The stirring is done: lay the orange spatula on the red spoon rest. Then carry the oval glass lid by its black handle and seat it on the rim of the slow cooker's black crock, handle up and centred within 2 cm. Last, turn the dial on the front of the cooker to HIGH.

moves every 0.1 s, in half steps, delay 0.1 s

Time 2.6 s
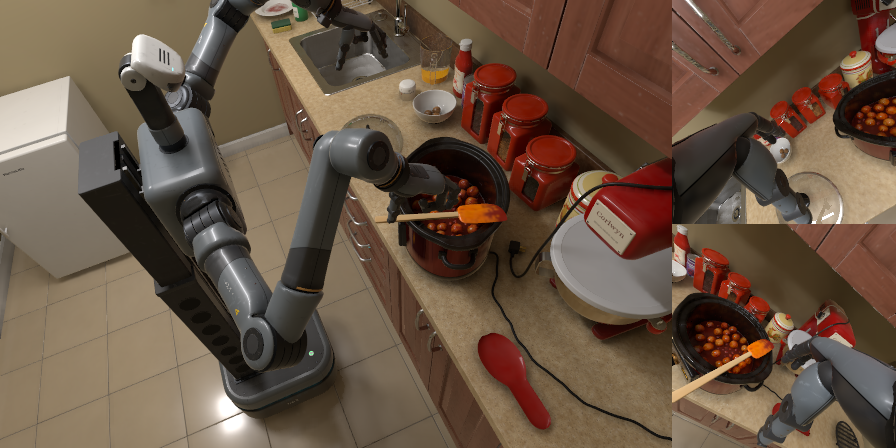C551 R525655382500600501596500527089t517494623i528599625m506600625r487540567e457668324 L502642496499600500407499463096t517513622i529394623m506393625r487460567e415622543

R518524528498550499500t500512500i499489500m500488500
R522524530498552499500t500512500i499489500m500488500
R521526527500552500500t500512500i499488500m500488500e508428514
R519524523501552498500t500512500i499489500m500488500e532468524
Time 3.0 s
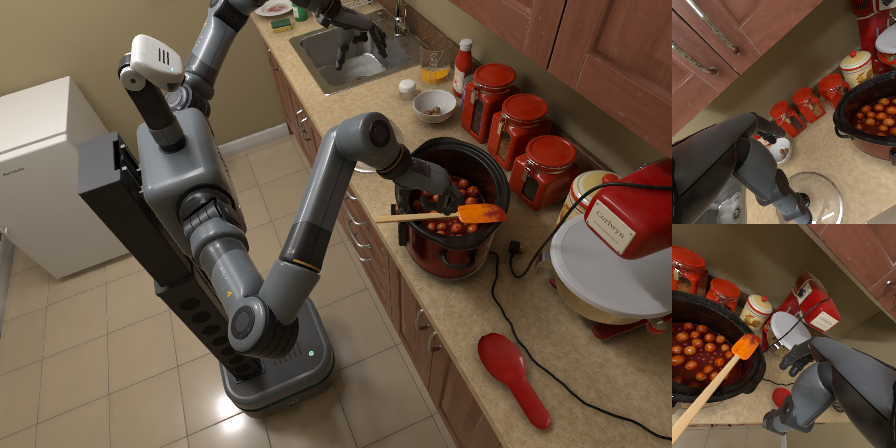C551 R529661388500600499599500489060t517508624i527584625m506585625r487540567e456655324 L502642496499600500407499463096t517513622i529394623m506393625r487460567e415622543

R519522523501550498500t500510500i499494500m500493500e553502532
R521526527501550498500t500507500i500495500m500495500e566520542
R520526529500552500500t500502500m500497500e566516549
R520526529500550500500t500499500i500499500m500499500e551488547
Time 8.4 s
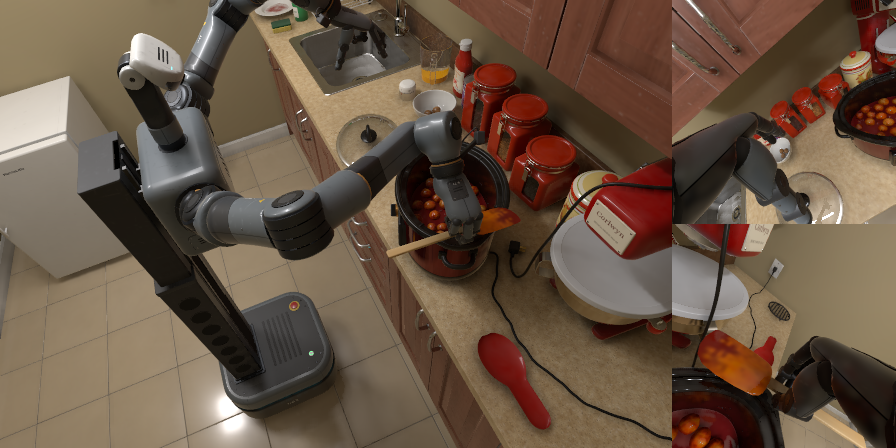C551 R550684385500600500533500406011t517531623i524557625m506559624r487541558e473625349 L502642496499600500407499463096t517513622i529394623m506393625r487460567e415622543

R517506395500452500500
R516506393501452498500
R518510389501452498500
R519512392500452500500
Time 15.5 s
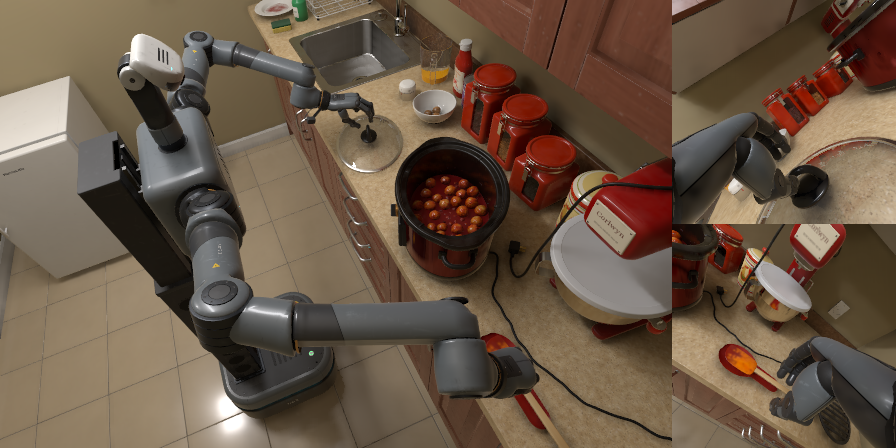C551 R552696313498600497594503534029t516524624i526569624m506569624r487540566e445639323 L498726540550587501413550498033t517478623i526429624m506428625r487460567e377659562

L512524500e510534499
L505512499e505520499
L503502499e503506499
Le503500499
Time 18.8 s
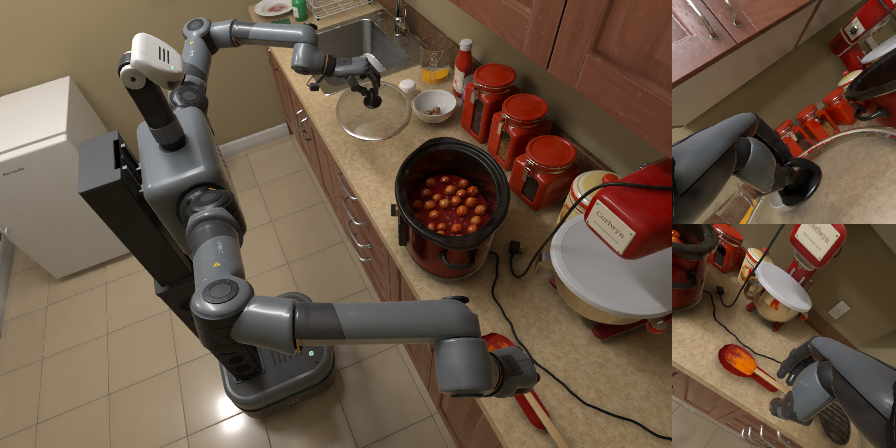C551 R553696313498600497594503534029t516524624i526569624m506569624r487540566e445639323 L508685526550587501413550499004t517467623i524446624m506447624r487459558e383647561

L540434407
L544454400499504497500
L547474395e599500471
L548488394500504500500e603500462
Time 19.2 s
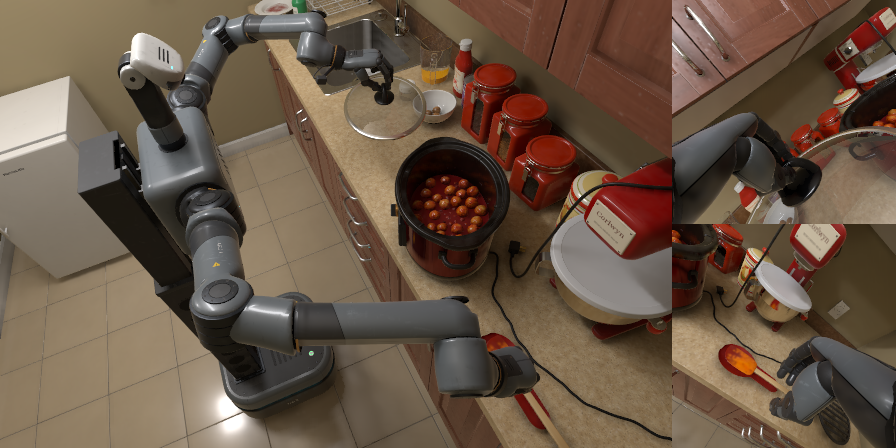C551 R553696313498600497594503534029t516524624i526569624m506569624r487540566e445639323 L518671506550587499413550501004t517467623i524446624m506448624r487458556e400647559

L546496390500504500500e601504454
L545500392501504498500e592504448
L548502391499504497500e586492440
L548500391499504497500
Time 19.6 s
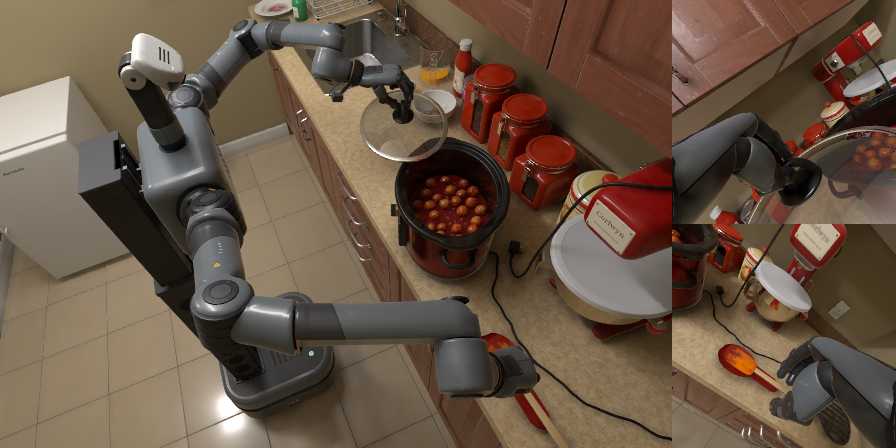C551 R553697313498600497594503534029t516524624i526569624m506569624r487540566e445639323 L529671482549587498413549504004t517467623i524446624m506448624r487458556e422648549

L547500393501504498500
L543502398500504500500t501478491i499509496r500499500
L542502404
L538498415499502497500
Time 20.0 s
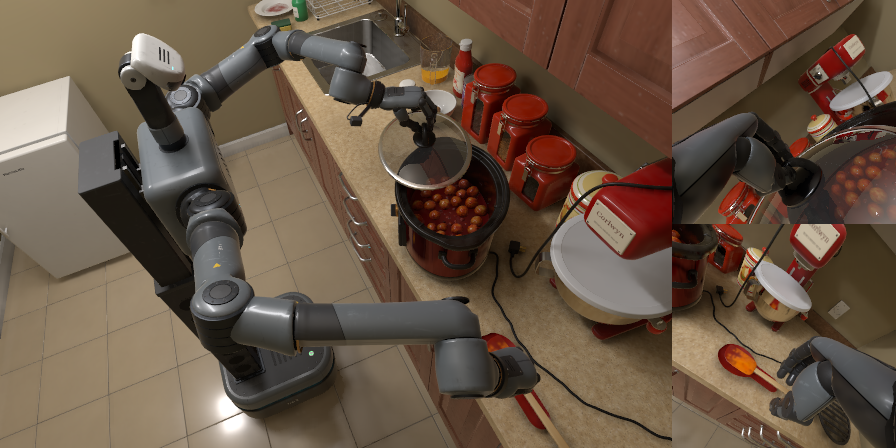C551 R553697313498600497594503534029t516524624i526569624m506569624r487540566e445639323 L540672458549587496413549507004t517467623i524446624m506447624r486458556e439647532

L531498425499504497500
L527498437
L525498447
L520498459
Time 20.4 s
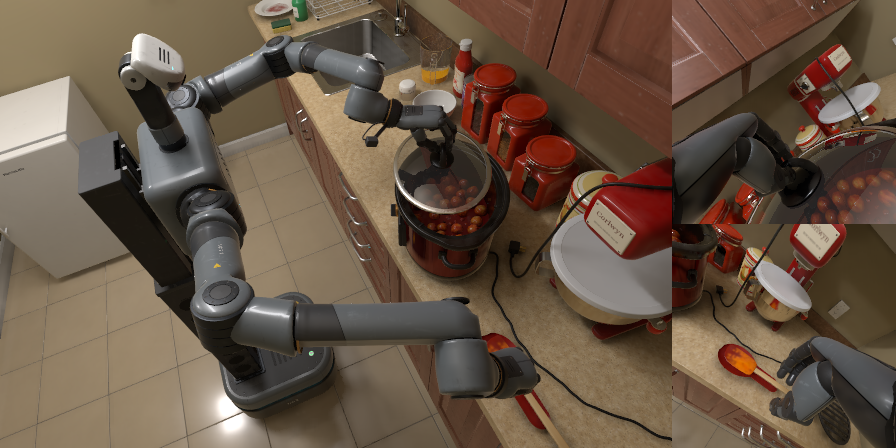C551 R553697313498600497594503534029t516524624i526569624m506569624r487540566e445639323 L548673441549587495413549508004t517467623i524447624m506447624r486457556e448647517

L514496469501502498500
L506496483
hold
L496494502498500499500
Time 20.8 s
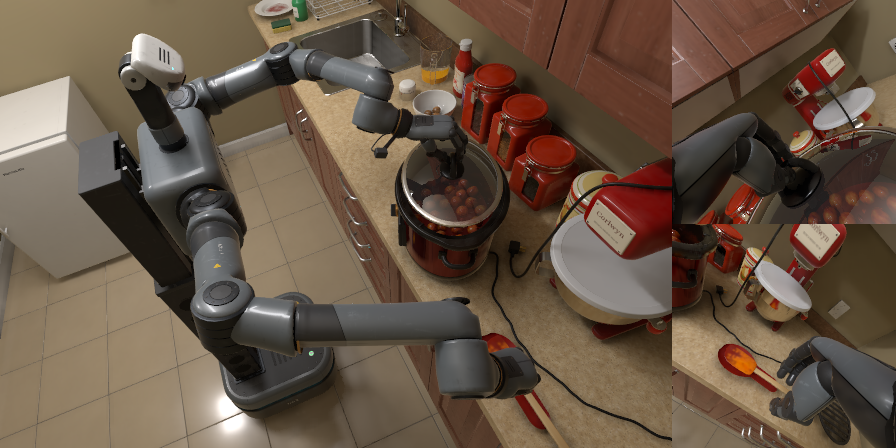C551 R553697313498600497594503534029t516524624i526569624m506569624r487540566e445639323 L552674433549587496414550509004t517467623i524447624m506447624r486457556e451647509

hold
L496496502
L499512502500502500500
L502528501502504501500
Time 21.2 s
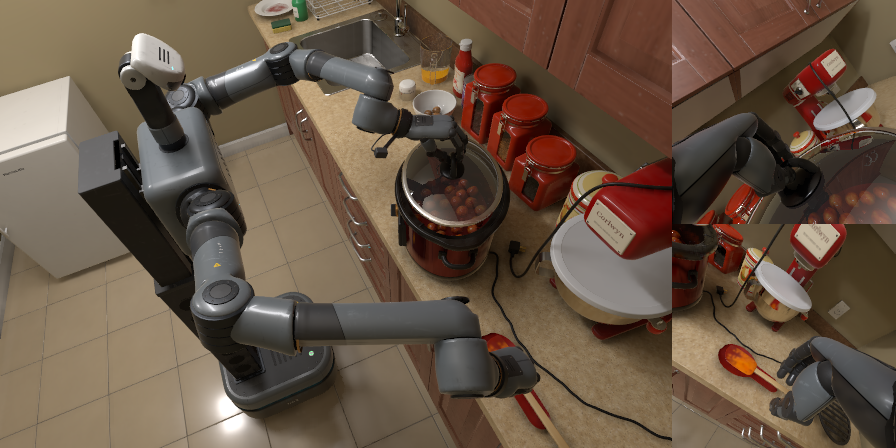C551 R553696313498600497594503534029t516524624i526569624m506569624r487540566e445639323 L552674434550587495414550509004t516467623i524447624m506447624r486457556e451647509

L501530503502504501500
L500524504
L499516502
L496510500
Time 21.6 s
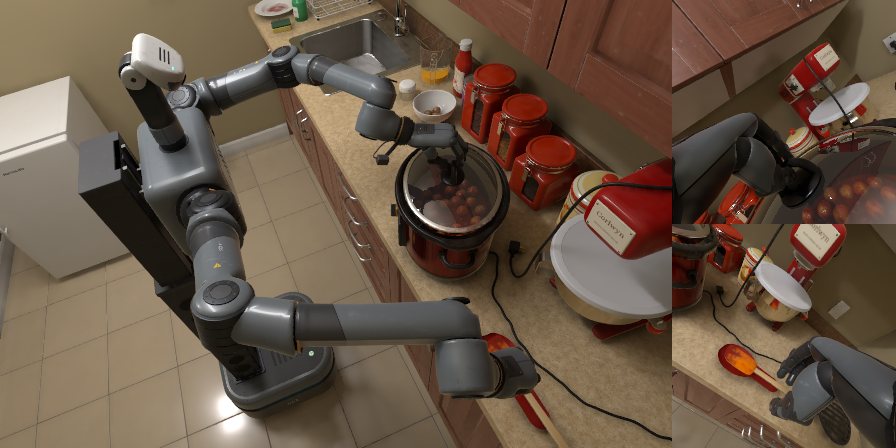C551 R553697313498600497594503534029t516524624i526569624m506569624r487540566e445639323 L553681434549587495414550511004t516467623i524447624m506447624r486457556e451650509

L496502500
Li499508497
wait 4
L495494501
hold
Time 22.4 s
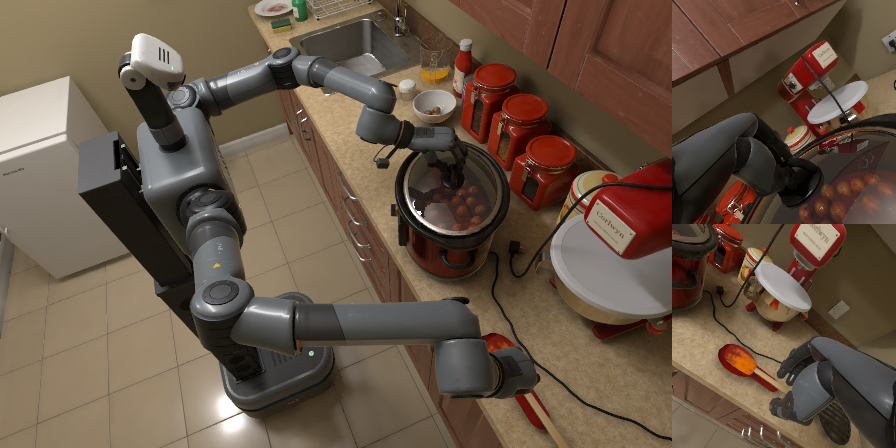C551 R553697313498600497594503534029t516524624i526569624m506569624r487540566e445639323 L553683434549587495414550511004t516467623i524446624m506447624r486457556e452651509

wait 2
L497498501t501488496i500504498m500505497
Lt501500500i500501500m500501500
Lt500501500i500499500m500499500
Lt500501500i500498500m500499500
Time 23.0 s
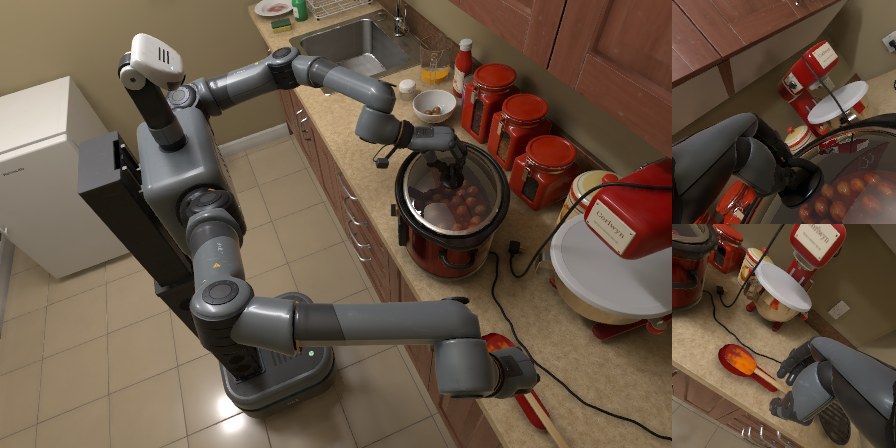C551 R553696313498600497594503534029t516524624i526569624m506569624r487540566e445639323 L552683434550587495414550511006t517469623i524445624m506446625r486457556e451651510

Lt500501500i500498500m500498500
Lt500502500i500497500m500497500
Lt500508500i501490500m500487499r500501504
Lt500508500i501489500r500501505
Lt500504500m500491500r500501505
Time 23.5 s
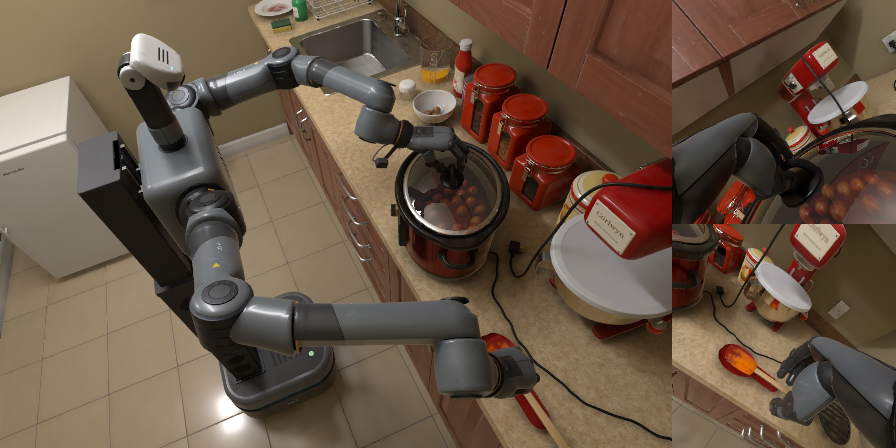C551 R552696313498600497594502534029t516524624i526569624m506569624r487540566e445639323 L552682434549587495414550511020t517474623i525438624m506438624r487458558e451651510

Lt500499500r500501505
L490486501r500501505
L472458504498500499500r500501504
L452448506486492501500e487486532
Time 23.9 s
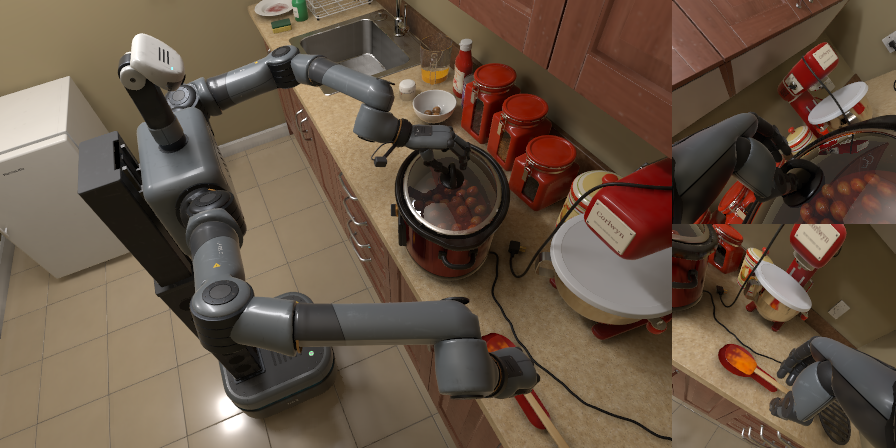C551 R553697313498600497594503534029t516524624i526569624m506569624r487540566e445639323 L550678434550587494414550511026t517475623i525432624m506432625r487459566e451649512

L438462509470480503500e486502538
L434482512458474503500
L439496512455470505500
L442504511453468504500
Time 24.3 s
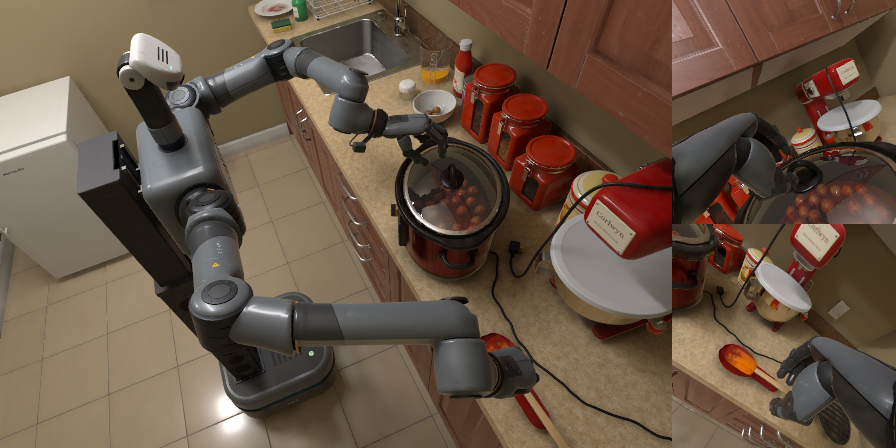C551 R552696313498600497594502534029t516524624i526569624m506569624r487540566e445639323 L537673436550584481414549486026t517475623i525432624m506432625r487460566e448649518

L441504509453470504500
L439504508453470504500
L438506509453468504500
L443510510453468504500
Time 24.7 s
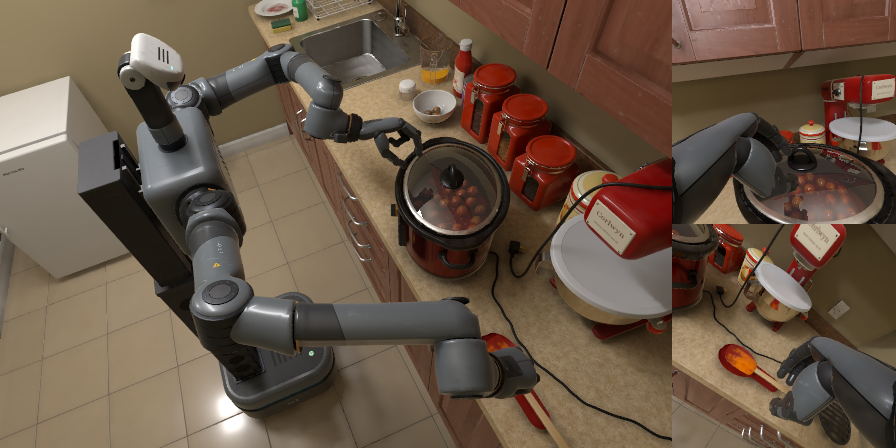C551 R553696313498600497594503534029t516524624i526569624m506569624r487540566e445639323 L525673437555576464420535451026t517475623i525432624m506432625r487460566e446655524

L445516509452470506500
L451522508452470506500e496534507
L454530510453470504500e495522504
L460538511455470505500e496504507
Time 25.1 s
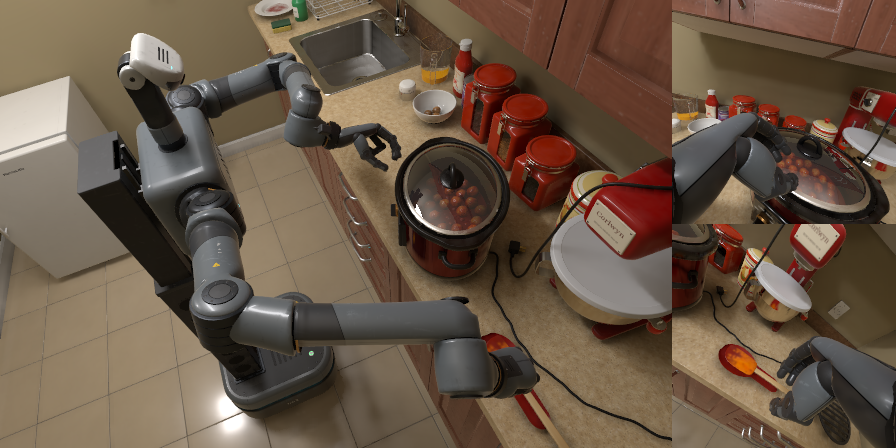C551 R553696313498600497594502534029t516524624i526569624m506569624r487540566e445639323 L513676438562562452434510426026t517475623i525432624m506432625r487460566e444663527

L465548511453468504500e498488508
L470556510453468504500e500490504
L477562512455470505500e499504502
L482570515455470505500e498520503
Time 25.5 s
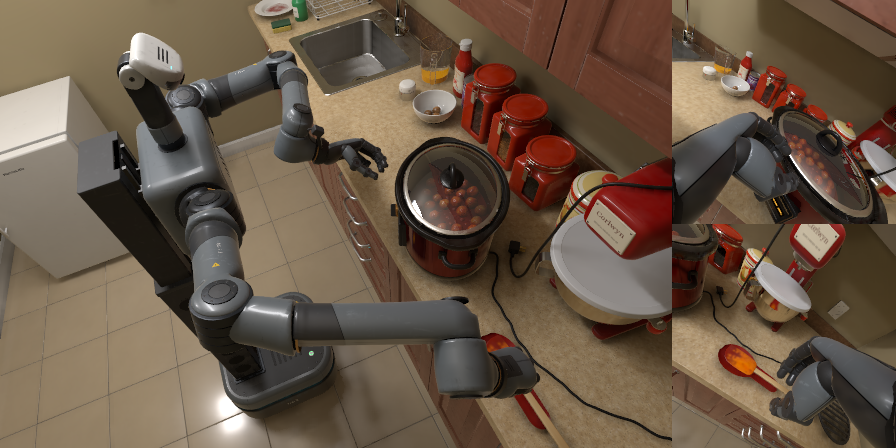C551 R552696313498600497594502534029t516524624i526569624m506569624r487540566e445639323 L506687441573546449453479414026t517475623i525432624m506432625r487460566e444662528

L486578515453470504500e497524501
L492586514453470504500e495540504
L494586513455472505500e495540497
L494584513457472505500e496532500
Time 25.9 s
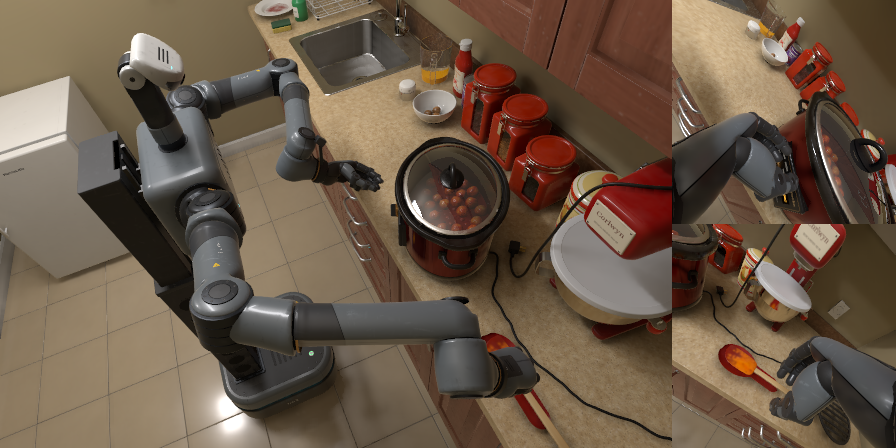C551 R552696313498600497594502534029t516524624i526569624m506569624r487540566e445639323 L504704444583531453473448419026t517475623i525432624m506432625r487460566e443668528

L495574511460474504500e497526498
L495564509466478503500e496526500
L497552510473482502500e497518498
L498544508477486503500e497512501
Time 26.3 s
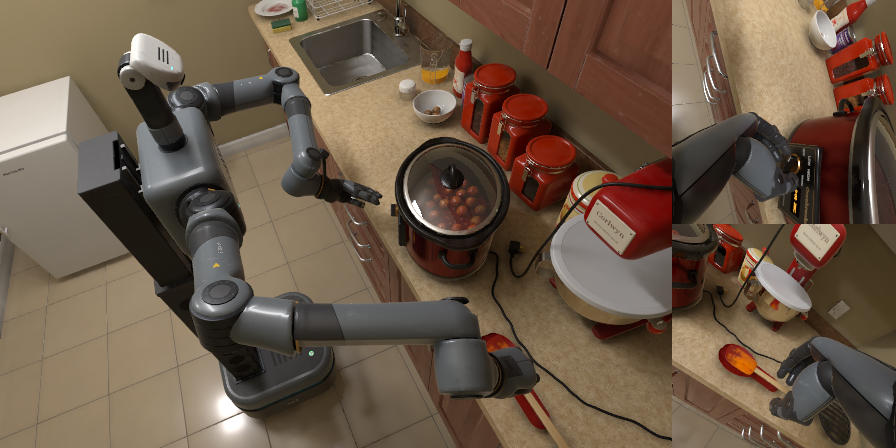C551 R552696313498600497594503534029t516524624i526569624m506569624r487540566e445639323 L503720446590520462488426433026t517475623i525432624m506432625r487460566e442675528

L499534506482490503500
L498522503489494503500
hold
hold
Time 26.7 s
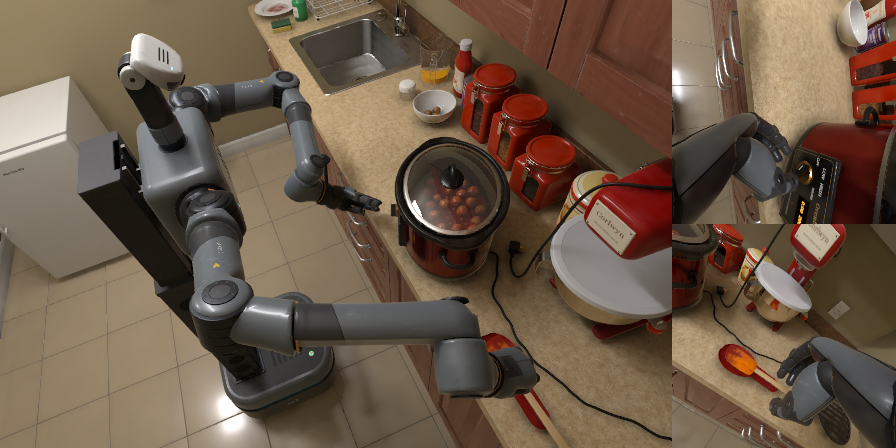C551 R552696313498600497594502534029t516524624i526569624m506569624r487540566e445639323 L503726448593517466494419442026t517475623i525432624m506432625r487460566e441679528

L500500500500500500500
hold
L511502497
L529508492e510498483
L538512488e520482475
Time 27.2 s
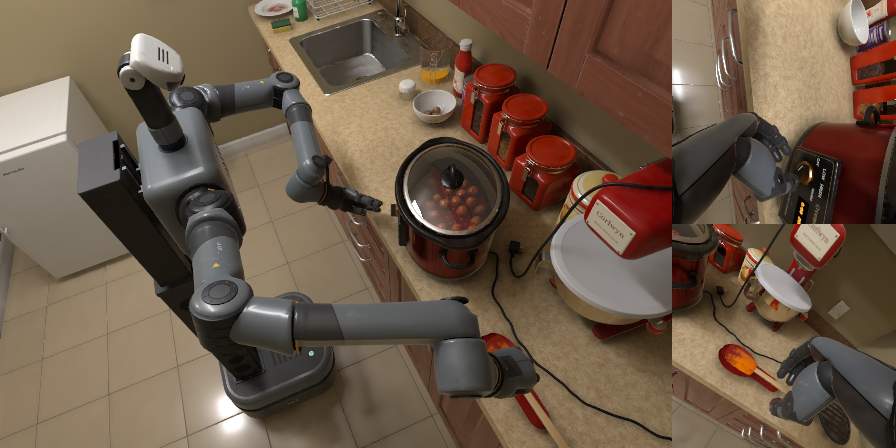C551 R552696313498600497594502534029t516524624i526569624m506569624r487540566e445639323 L505727447593517466494419442026t517475623i525432624m506432625r487460566e441679528

L537512490500498500500e520480475
L529506492
L519504495
L513502498
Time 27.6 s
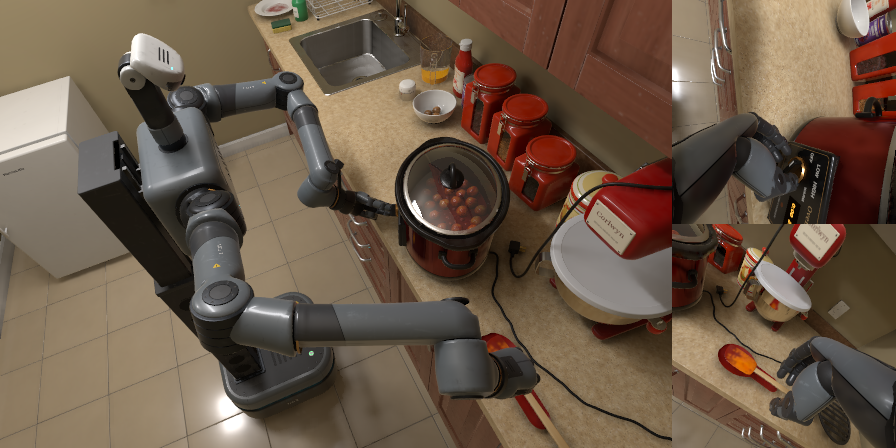C551 R553697313498600497594502534029t516524624i526569624m506569624r487540566e445639323 L512729445593517467494419441026t517475623i525432624m506432625r487460566e445676523

L505502499
hold
hold
hold
hold
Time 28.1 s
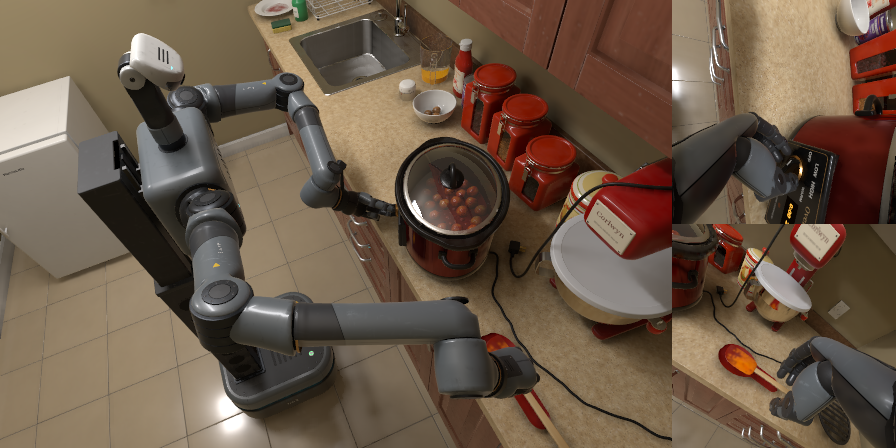C551 R553696313498600497594502534029t516524624i526569624m506569624r487540566e445639323 L513729445593517467494419441026t517475623i525432624m506432625r487460566e445677522

Lt500498500i500502500m500503500
Lt500496500i500504500m500505500
Lt500496500m500505500
Lt500496500i500504500m500505500
Lt500497500i500504500m500505500
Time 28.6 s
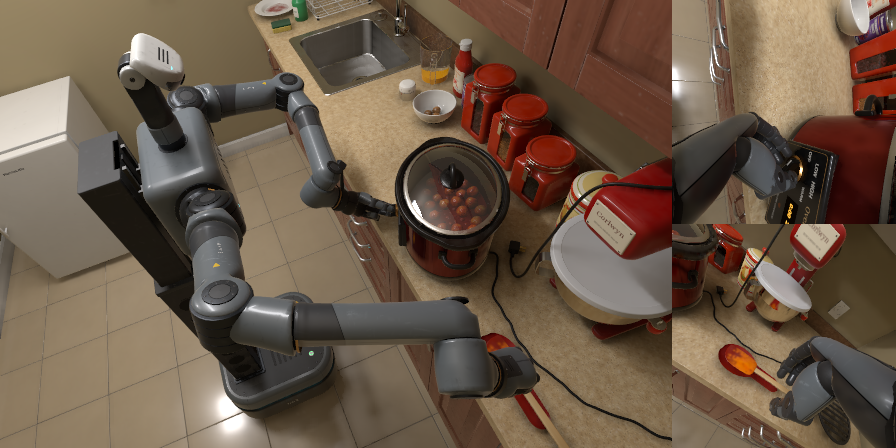C551 R552696313498600497594502534029t516524624i526569624m506569624r487540566e445639323 L513729445593517467494419442018t517471623i525436624m506437625r487460566e445677522

Lt500497500i500504500m500505500
Lt500496500i500504500m500505500
Lt500501500i500504500m500505500
Li500505500m500505500
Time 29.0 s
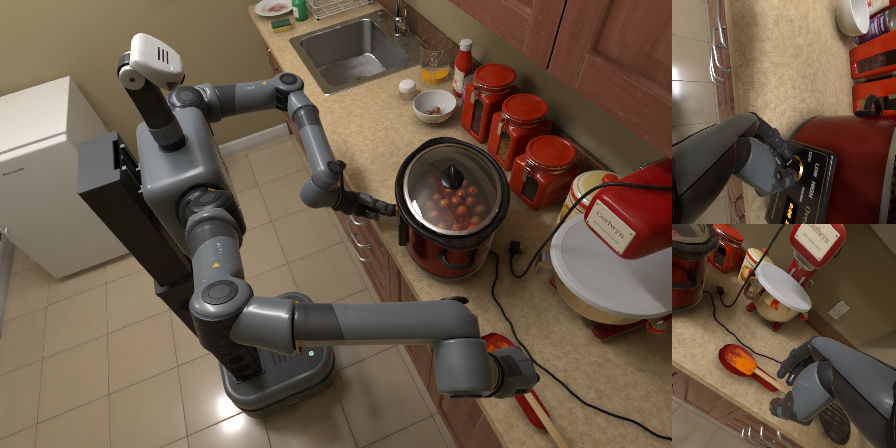C551 R552696313498600497594502534029t516524624i526569624m506569624r487540566e445639323 L513729445593517467494419442011t517469624i525440625m506443625r487460566e445677522

Lt500499500i500501500m500501500
Lt501492498i500502499m500502498
Lt501491498i500502499r500500498
L500498500503500499500i500503499m500503498r500500497
L500498500513500498500t500492499i500505499e513480482
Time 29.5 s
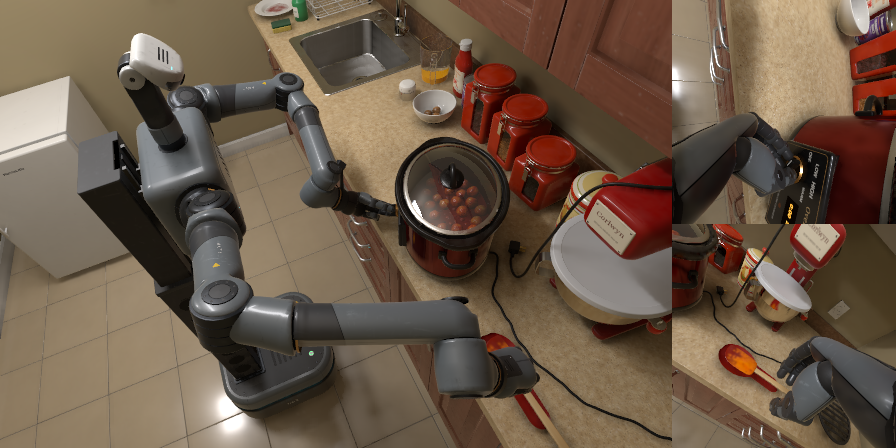C551 R552696313498600497594502534029t516524624i526569624m506569624r487540566e445639323 L513729445593517468494419441008t517468623i525441625m506445624r487460565e445677522

L501500498524500498500t501491498i500505498m500504498r500500497e526454464
L501500498537500497500t501490497i500506498r500500497e533438445
L501500498550500495500t501489497i499507498m500505499e535432423
L502500497557500495500t500488497m500504499r500499498e529446417
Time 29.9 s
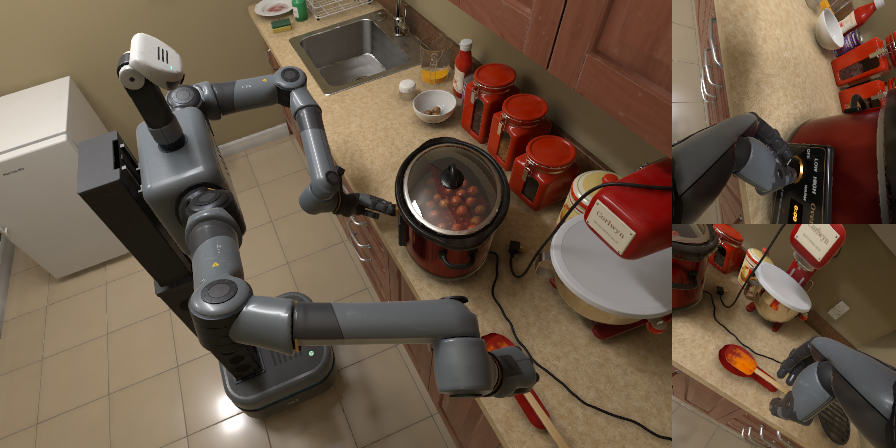C551 R552696313498600497594502534029t516524624i526569624m506569624r487540566e445639323 L513729445593522472493434425006t518467624i525442625m506447623r487459561e450668515

L502502497557500495500t500487496i499508498r500499498
L502502497559500496500t499486496i499509497r500499498e513484421
L502504497560500494500e509476407
L502506497560500494500t499485495i499510496m500504498r500499498
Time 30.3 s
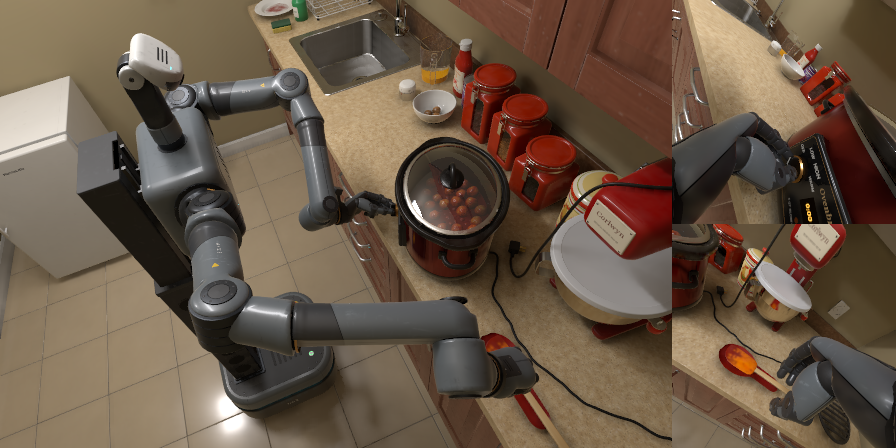C551 R552696313498600497594502534029t516524624i526569624m506569624r487540566e445639323 L513728444594528483491472404005t519466624i525441625m506448624r487458559e454660498

Re502498501 L502506497559500496500e500518442
L504506498554500495500e497542470
Re500502500 L503508499549500497500e496542479
L503508499539500498500e497534486
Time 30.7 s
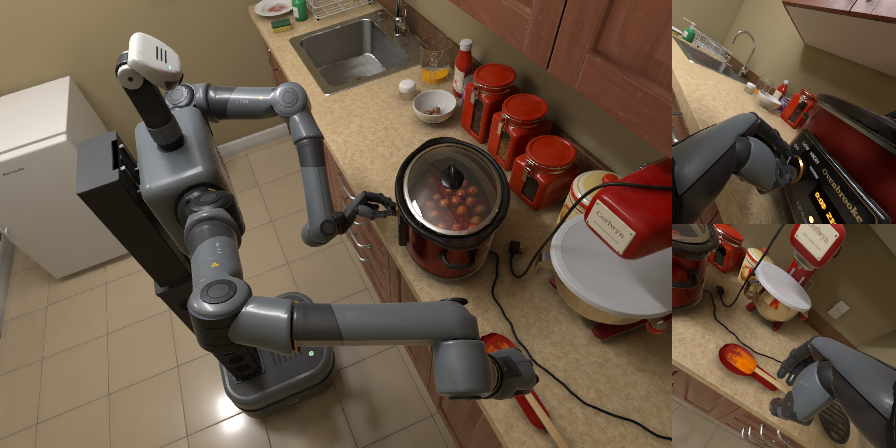C551 R552696313498600497594502534029t516524624i526569624m506569624r487540566e445638323 L513728444596528495490514401005t519466624i525441625m506448624r486458557e455662485

L503508499527500498500t497485495r500500499e498526496
L503508502514500499500e498518499
L503508502
hold
